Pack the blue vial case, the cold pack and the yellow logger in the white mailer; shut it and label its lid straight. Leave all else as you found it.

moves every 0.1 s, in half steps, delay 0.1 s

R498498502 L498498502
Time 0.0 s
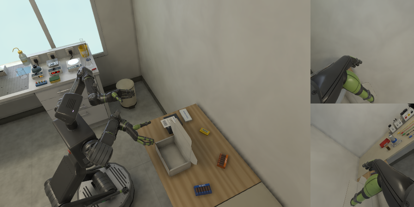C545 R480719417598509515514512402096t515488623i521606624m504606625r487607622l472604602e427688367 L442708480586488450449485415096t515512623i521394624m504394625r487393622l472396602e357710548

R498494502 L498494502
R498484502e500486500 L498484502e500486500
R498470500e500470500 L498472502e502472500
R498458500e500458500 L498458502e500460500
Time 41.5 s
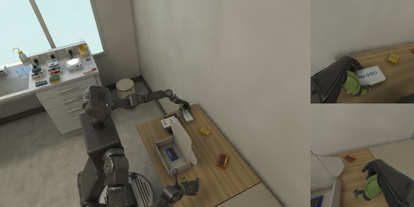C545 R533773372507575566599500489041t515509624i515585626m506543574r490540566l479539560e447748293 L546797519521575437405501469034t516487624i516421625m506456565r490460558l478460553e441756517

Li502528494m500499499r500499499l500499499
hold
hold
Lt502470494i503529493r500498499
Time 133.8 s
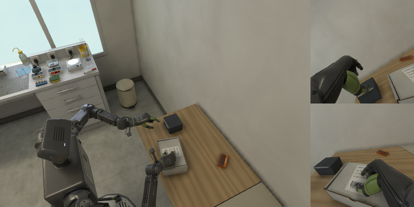C545 R503784421497569573598488515017t519526624i515571625m507544574r490540566l479539559e468768307 L484757461571570511434571477032t514486625i515421626m507456575r490460566l479461559e367747488

R499476496t479481497i500504500
R498460493t483484497
R502448484t492490498
R513440466t509504502e521468474
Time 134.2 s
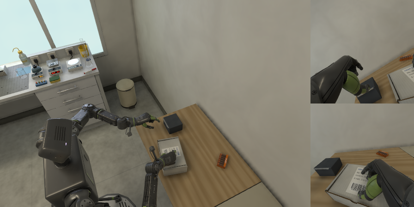C545 R504778420497570571598488515038t497507622i515576626m507544574r490540566l479539559e471765307 L485757461571570511434571477032t514486625i515421626m507456575r490460566l479461559e367747488

R524444448t516507503i500503500e522462456 L499498498
R533446436t514507502e516460446
R536452431t508504500e511460441
R537454427e506460437
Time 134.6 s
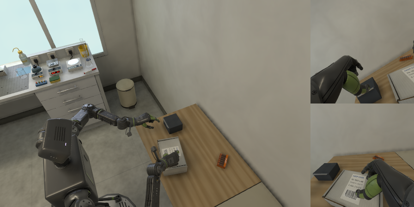C545 R508768411498571571598488515034t511512625i515578626m507544574r490540566l479539559e474759300 L485757461571570511434571477032t514486625i515421626m507456575r490460566l479461559e367747488

R534462432t502501500e501466440 L499498498
R528466441e499468448
R519476457
R509486480
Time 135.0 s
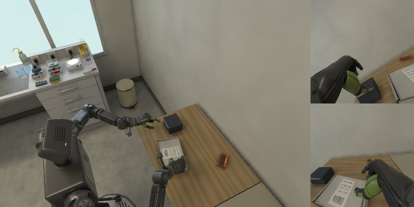C545 R516760397498571571598488515032t515514624i515579625m507544574r490540566l479539559e474751287 L485757461571570511434571477032t514486625i515421626m507456575r490460566l479461559e367747488

hold
hold
hold
hold
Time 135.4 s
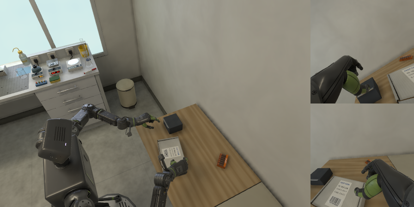C545 R518759395498571571598488515032t515514624i515579625m507544574r490540566l479539559e474749285 L485757461571570511434571477032t514486625i515421626m507456575r490460566l479461559e367747488

hold
R496500499
hold
R498500500
hold
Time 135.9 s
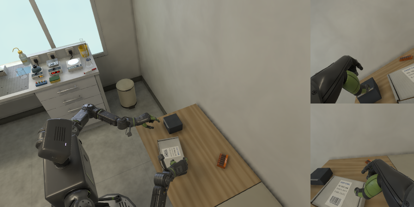C545 R517759395498571571598488515032t515514624i515579625m507544574r490540566l479539559e474750285 L485757461571570511434571477032t514486625i515421626m507456575r490460566l479461559e367747488

hold
hold
hold
hold
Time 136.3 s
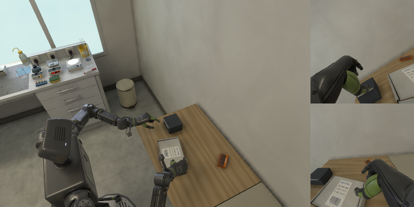C545 R517759395498571571598488515032t515514624i515579625m507544574r490540566l479539559e474750285 L485757461571570511434571477032t514486625i515421626m507456575r490460566l479461559e367747488

hold
hold
hold
hold
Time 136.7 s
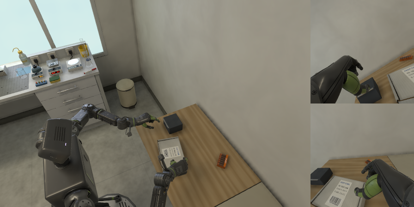C545 R517759395498571571598488515032t515514624i515579625m507544574r490540566l479539559e474750285 L485757461571570511434571477032t514486625i515421626m507456575r490460566l479461559e367747488

done
